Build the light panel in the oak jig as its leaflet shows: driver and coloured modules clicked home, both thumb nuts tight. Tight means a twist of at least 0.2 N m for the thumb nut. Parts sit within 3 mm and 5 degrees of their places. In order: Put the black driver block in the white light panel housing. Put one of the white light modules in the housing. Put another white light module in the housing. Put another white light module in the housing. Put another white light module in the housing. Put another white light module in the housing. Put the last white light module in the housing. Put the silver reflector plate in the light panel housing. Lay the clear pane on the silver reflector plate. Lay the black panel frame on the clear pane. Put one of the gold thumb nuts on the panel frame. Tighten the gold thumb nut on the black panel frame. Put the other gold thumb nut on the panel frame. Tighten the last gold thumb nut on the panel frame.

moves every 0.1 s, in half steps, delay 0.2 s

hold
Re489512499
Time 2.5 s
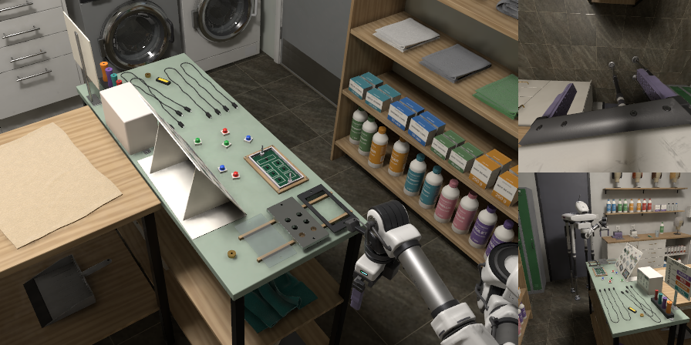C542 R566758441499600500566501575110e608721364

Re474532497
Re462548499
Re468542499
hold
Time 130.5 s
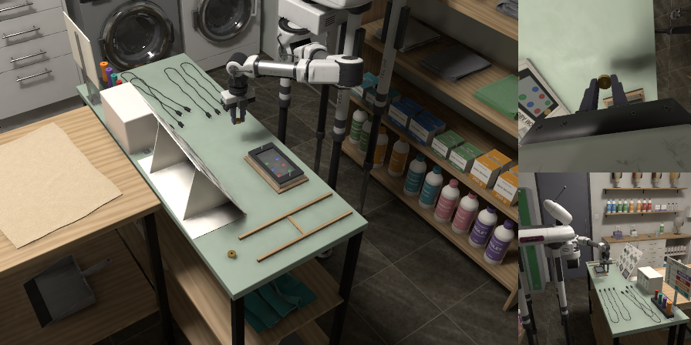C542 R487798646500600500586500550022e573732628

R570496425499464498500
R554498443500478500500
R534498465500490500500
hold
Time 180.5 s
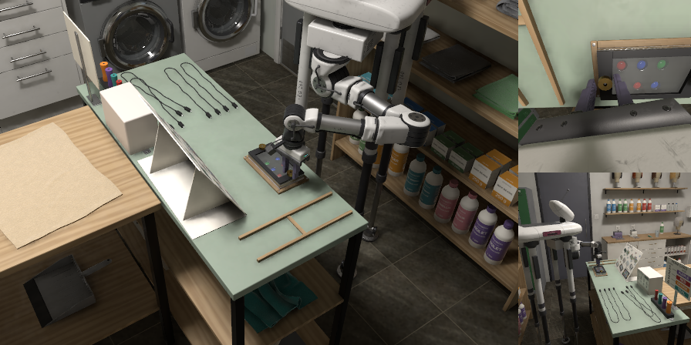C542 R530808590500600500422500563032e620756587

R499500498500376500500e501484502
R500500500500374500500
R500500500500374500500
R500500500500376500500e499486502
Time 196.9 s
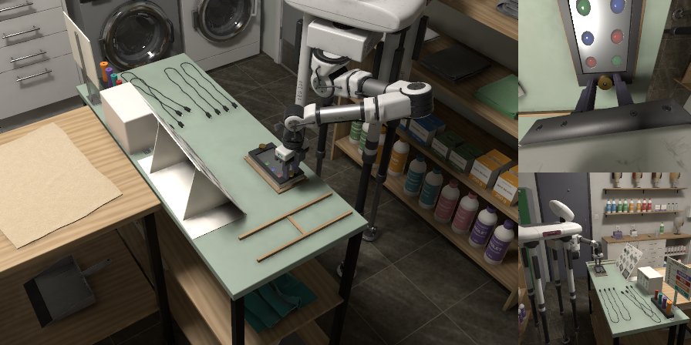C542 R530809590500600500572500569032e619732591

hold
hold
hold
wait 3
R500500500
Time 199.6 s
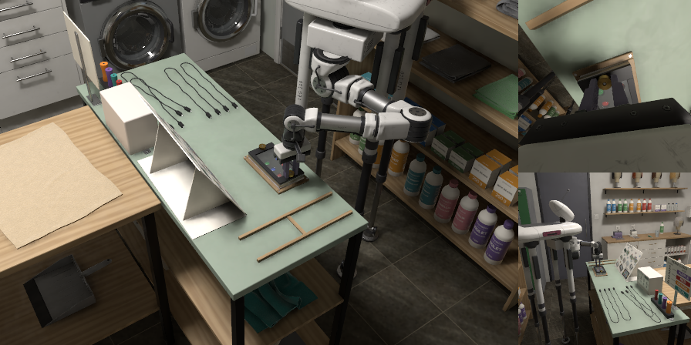C542 R530809591500600500407500464023e621752587

R499500498501624502500
R499500498501626502500
R499500498501626502500
R499500498499624502500
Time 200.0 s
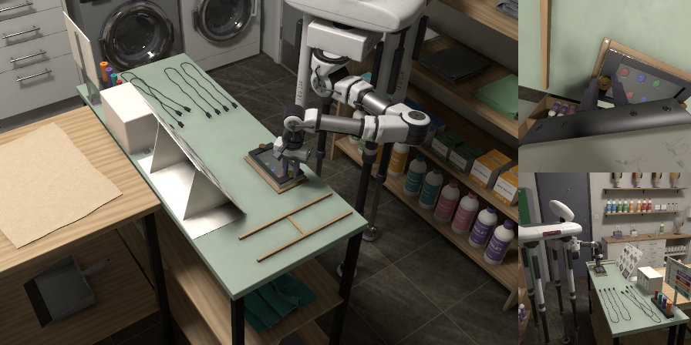C542 R530809591500600500412500548023e620755587

R499500498499606502500
R499500498500562500500
R499500498500522500500
hold
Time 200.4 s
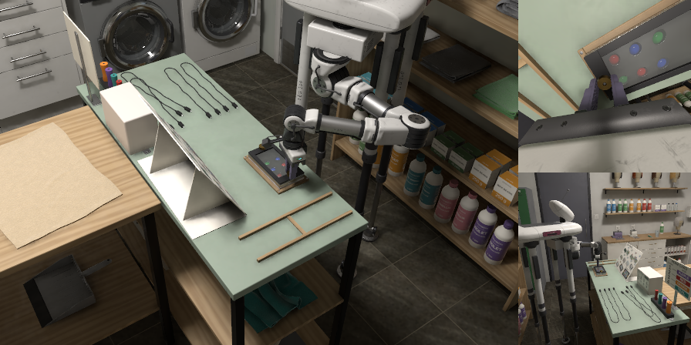C542 R530809591500600500472500596023e620758587

hold
R499500498500500500510
R499500498500500500509
hold
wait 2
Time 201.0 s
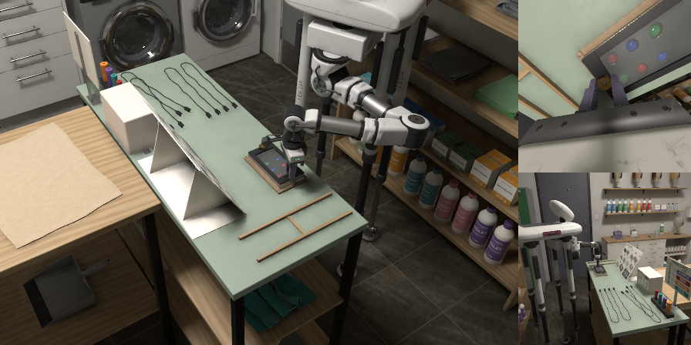C542 R530809591500600500477500597023e620758587

R500500500
R501500502500480500500
R501500502500436500500e498500501
R500500500500396500500
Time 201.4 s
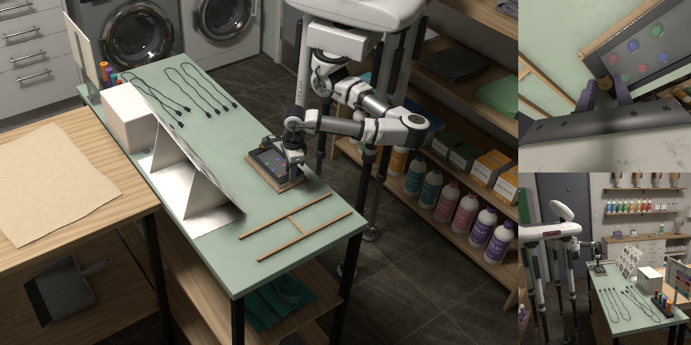C542 R530809590500600500476500597032e620758587

R500500500500378500500
R500500500499376498500
R500500500499376498500
R500500500500376500500e501488502
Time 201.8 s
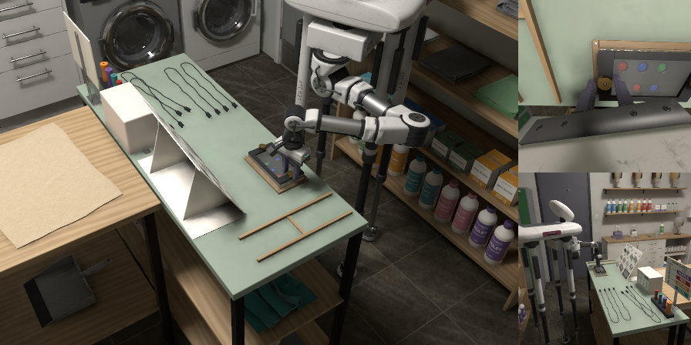C542 R530809590500600500419500558032e621757587

R500500500500374500500
R500500500500374500500
R500500500500376500500
R500500500500376500500
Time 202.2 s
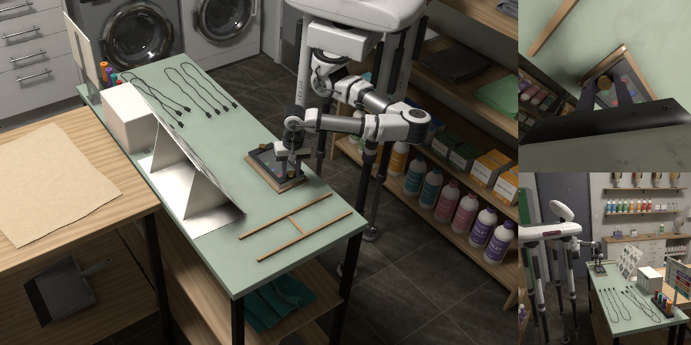C542 R530809590500600500403500475032e620753587

R500500500500376500500e501486502
R500500500500374500500
R500500500500374500500
R500500500500376500500
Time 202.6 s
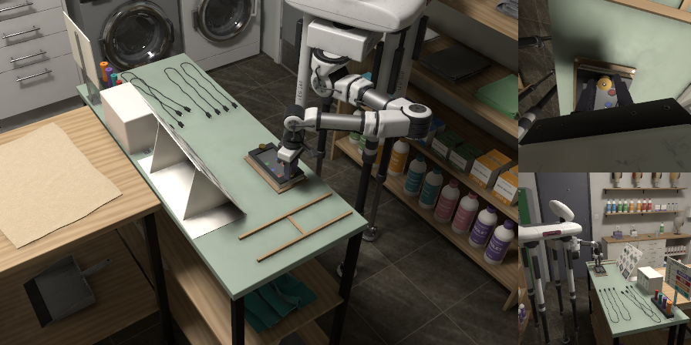C542 R530809590500600500457500410032e620749588

R500500500500376500500
R501500502500376500500
R500500500500374500500e497482503
R500500500500374500500
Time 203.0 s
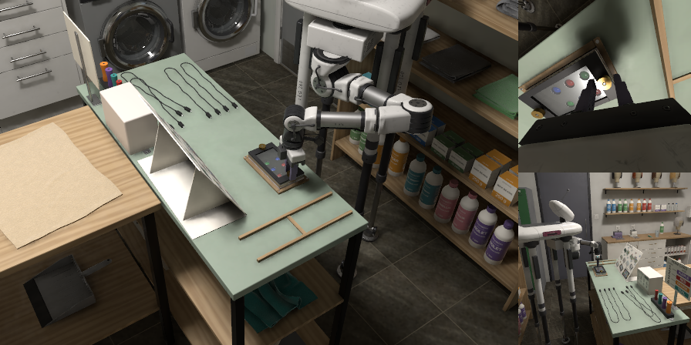C542 R530809590500600500541500409032e620745588

R500500500502376499500
R500500500501376498500
R500500500499376498500
R500500500499374498500e499476504
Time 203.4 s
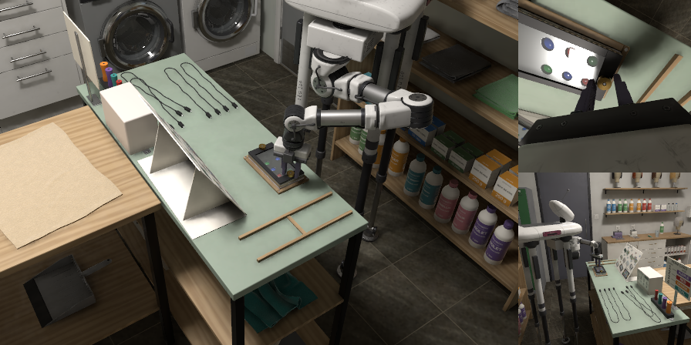C542 R530809590500600500596500473032e620740589

R500500500500374500500
R500500500500394500500
R500500500500438500500
hold
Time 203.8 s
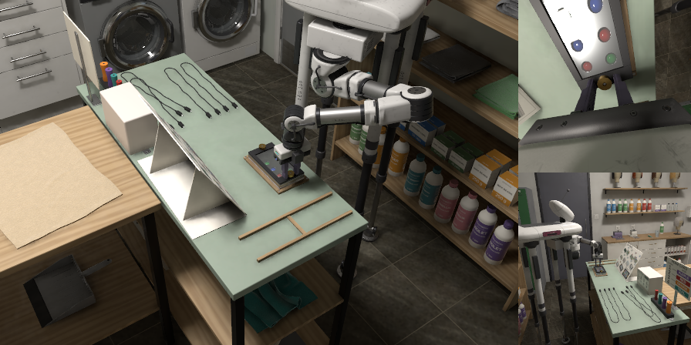C542 R530809590500600500583500556032e619735590

hold
hold
R500500500500500500468
hold
hold
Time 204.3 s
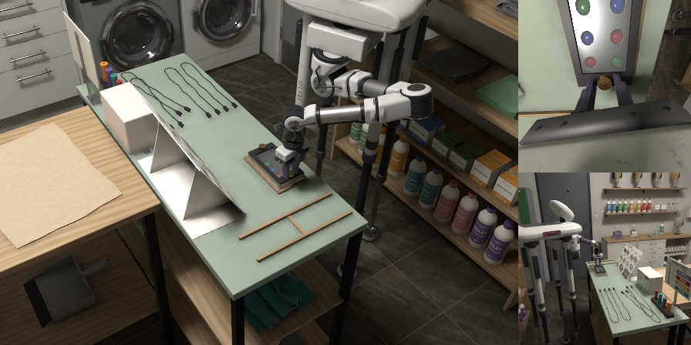C542 R530809590500600500572500570032e619733591

hold
hold
hold
R500500500500518500500
R500500500500562500500
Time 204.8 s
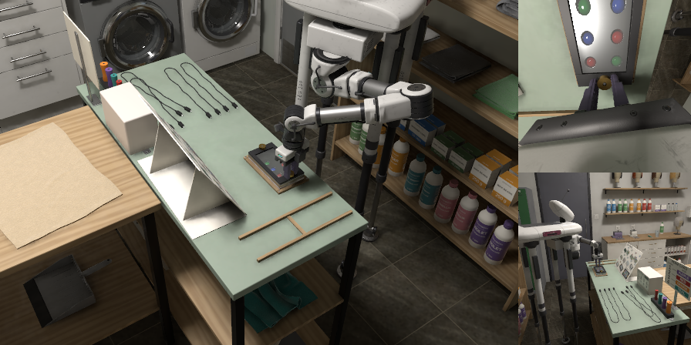C542 R530809590500600500572500570024e619733591

R500500500500600500500
R500500500500618500500
R500500500500622500500
R500500500501622502500e503532495
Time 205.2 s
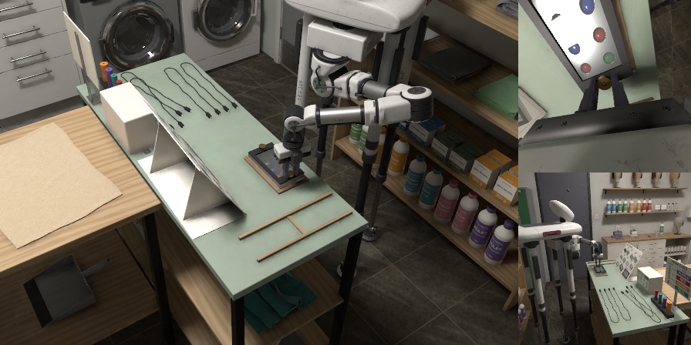C542 R530809590500600500596500529024e619735590

R500500500501622502500
R500500500501620502500
R500500500501620502500
R500498500501622502500
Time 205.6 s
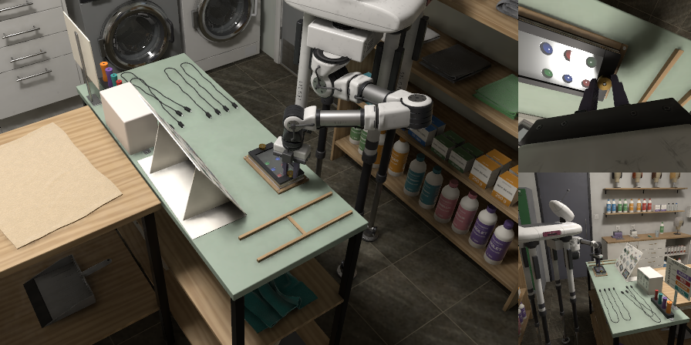C542 R530809590501600500585499447024e620741589

R500498500501622502500
R500498500501622502500
R500498500501620502500
R500498500501620502500
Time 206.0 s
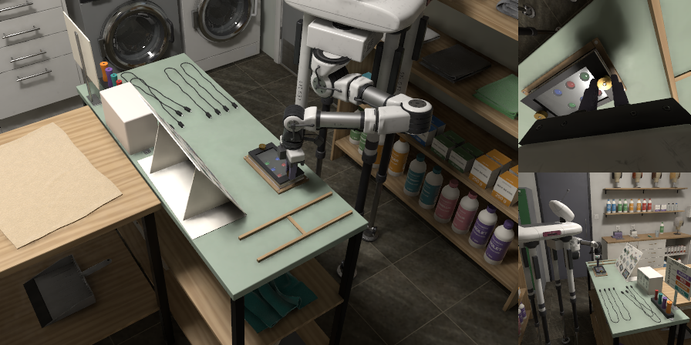C542 R530809590500600499517499401024e620745588

R500498500500622500500
R500498500500622500500
R500500500500622500500e499526496
R500500500500622500500
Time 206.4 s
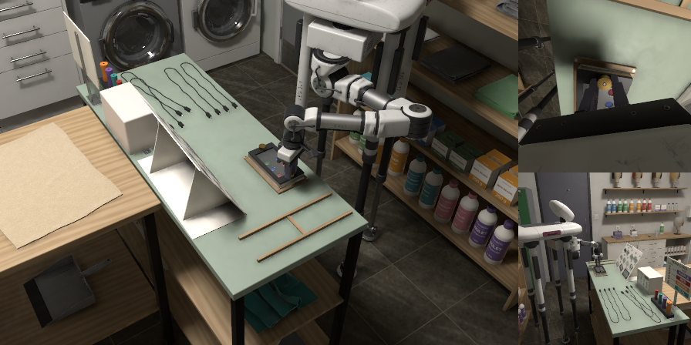C542 R530809590500600499437500422024e621749588

R499498498500622500500
R499498498500620500500
R499498498500620500500
R499498498501622502500
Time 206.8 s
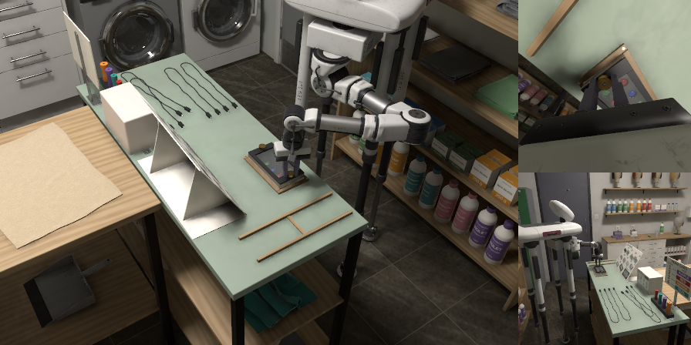C542 R530809591500600500400500496024e620753587

R499498498501612502500
R499498498500584500500
R500498500500558500500
R502500499500540500500
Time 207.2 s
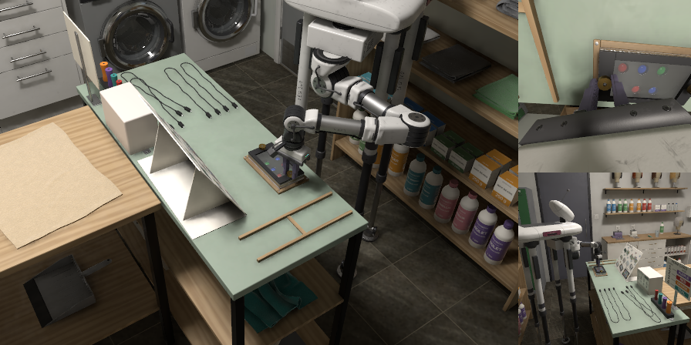C542 R530809590500600500427500568024e620756587

R502500499500526500500
hold
R502500499500504500500
hold
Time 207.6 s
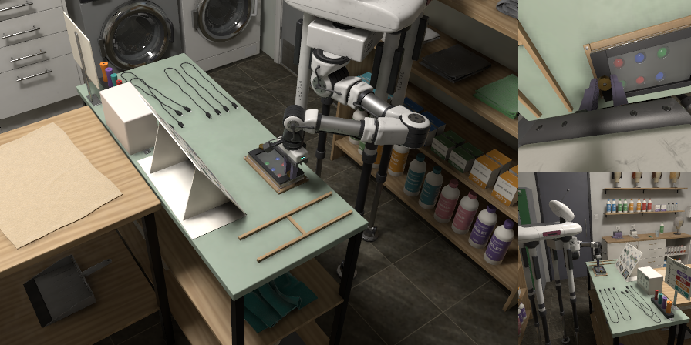C542 R530809590500600500447500585022e620757587

hold
R502500499500506500500
R502500499500516500500
R502500499500530500500
R502500499500540500500
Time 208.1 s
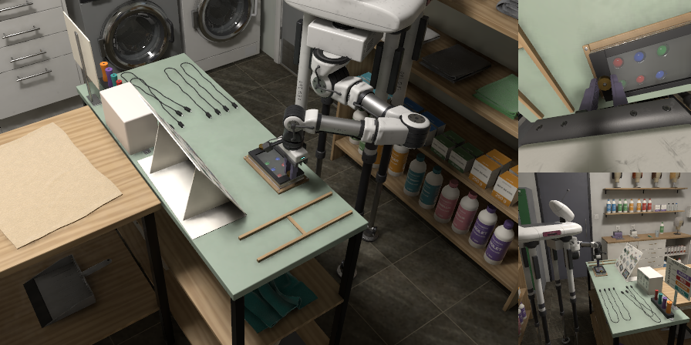C542 R530809590500600500449500586022e620757587

R502500499500538500500
R502500499500530500500
R502500499500518500500
hold
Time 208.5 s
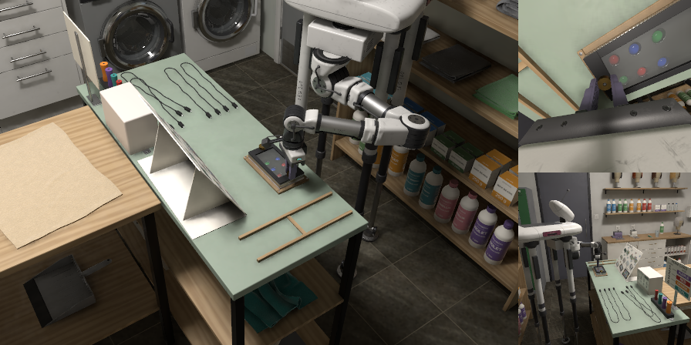C542 R530809590500600500471500596022e620758587

hold
R500500500500500500500
hold
hold
hold
R500500500500500500518
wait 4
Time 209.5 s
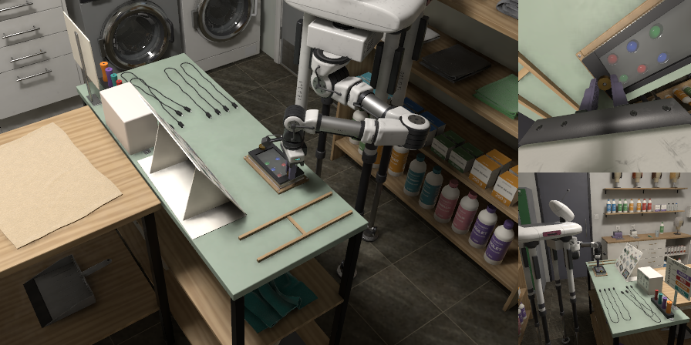C542 R530809590500600500476500597022e620758587

hold
hold
R500486500
R502468499
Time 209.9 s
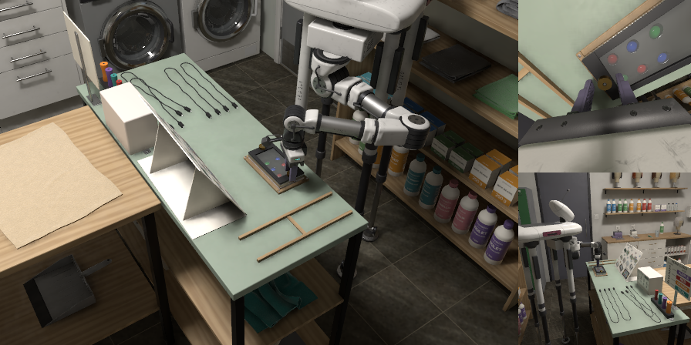C542 R530809590500600500476500597040e620758587

R502442499
R502424499499500498500
R500412500
R500410500
